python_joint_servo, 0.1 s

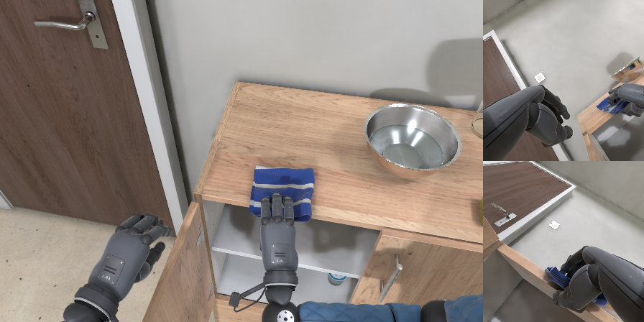R joints 20 13 -30 99 89 89 -98, 553 -341 797, 47 -81 -34, 17 -29 94, 27, tips 17 25 123, 25 68 125, 6 70 124, -14 68 121. L joints 82 8 -74 54 -26 37 91, 661 -132 890, 12 -76 -64, -11 63 -77, 12, tips 17 -32 124, 25 -61 124, 6 -61 124, -14 -61 121. Torso joints 220. Camera 339 95 1513, 36 -55 -75, -85 -52 -2
right.servo_j([0.350, 0.235, -0.527, 1.721, 1.545, 1.551, -1.717])
right.gripper.move(0.027)
right.move_thumb(0.017, 0.025, 0.123)
right.move_index(0.025, 0.068, 0.125)
right.move_middle(0.006, 0.070, 0.124)
right.move_ring(-0.014, 0.068, 0.121)
left.servo_j([1.425, 0.140, -1.286, 0.941, -0.460, 0.651, 1.589])
left.gripper.move(0.012)
left.move_thumb(0.017, -0.032, 0.124)
left.move_index(0.025, -0.061, 0.124)
left.move_middle(0.006, -0.061, 0.124)
left.move_ring(-0.014, -0.061, 0.121)
torso.move(0.220)

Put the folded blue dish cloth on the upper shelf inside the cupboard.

right.servo_j([0.350, 0.233, -0.526, 1.732, 1.544, 1.550, -1.729])
right.gripper.move(0.019)
right.move_thumb(0.017, 0.029, 0.123)
right.move_index(0.025, 0.063, 0.125)
right.move_middle(0.006, 0.062, 0.125)
right.move_ring(-0.015, 0.064, 0.121)
left.move_ring(-0.014, -0.062, 0.121)
